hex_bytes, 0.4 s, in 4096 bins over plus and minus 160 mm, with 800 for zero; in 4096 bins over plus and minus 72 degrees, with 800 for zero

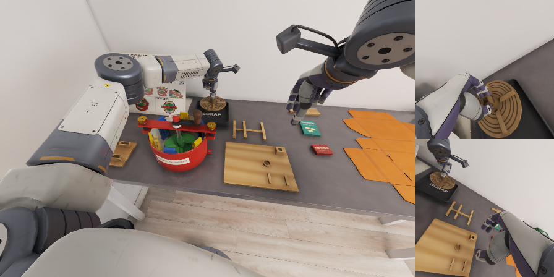R 226 218 297, 0 100 0, 33 0 94, 48, tips 15 15 124, 24 78 125, 6 78 125, -10 40 66, -21 39 60. L 28 384 676, 0 100 0, 1 0 -100, 15, tips 15 -30 124, 24 -60 125, 6 -61 125, -10 -42 56, -22 -42 51. Base. Camera 480, 0 73 69, 100 0 0

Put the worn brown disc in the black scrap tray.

8008008008008008008048008008008008008008008008008008008008008008007949B38F8800800800FEB800800800800800800800800800800800800800800800800800800
